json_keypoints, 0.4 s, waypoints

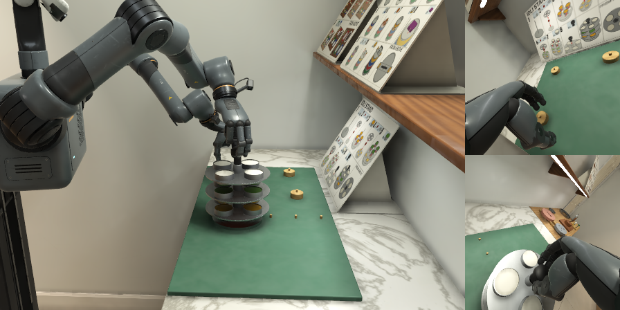R 542 -30 216, 0 0 -100, 18 -98 0, 33, tips 15 22 123, 26 70 124, 6 71 125, -14 43 57. L 556 265 101, 0 0 -100, -87 -50 1, 56, tips 17 -10 124, 27 -82 125, 6 -83 124, -13 -41 66. Base. Camera 344 -1139 561, 15 94 -31, 99 -16 0
{"right": {"points": [541.7, -29.5, 335.5, 537.0, -3.8, 215.5, 546.5, -55.5, 215.6], "thumb": [15.3, 21.6, 123.4], "index": [25.7, 70.3, 124.5], "middle": [5.6, 71.2, 124.8], "ring": [-13.6, 43.0, 56.7]}, "left": {"points": [556.2, 265.5, 220.9, 522.7, 246.0, 101.2, 588.5, 284.0, 100.7], "thumb": [16.6, -10.1, 123.5], "index": [26.8, -82.4, 124.5], "middle": [5.6, -82.9, 124.5], "ring": [-13.1, -40.6, 66.3]}, "base": [0.0, 0.0, 0.000]}

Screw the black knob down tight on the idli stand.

{"right": {"points": [541.1, -30.6, 334.8, 515.2, -13.3, 215.0, 565.9, -46.0, 214.5], "thumb": [15.5, 17.4, 123.4], "index": [25.7, 73.8, 124.5], "middle": [5.6, 74.6, 124.8], "ring": [-13.4, 42.6, 56.7]}, "left": {"points": [556.2, 264.7, 221.3, 522.6, 245.3, 101.5, 588.7, 283.4, 101.1], "thumb": [16.8, -9.6, 123.5], "index": [26.4, -82.3, 124.5], "middle": [5.6, -83.3, 124.5], "ring": [-13.2, -40.6, 66.4]}, "base": [0.1, 0.0, 0.000]}
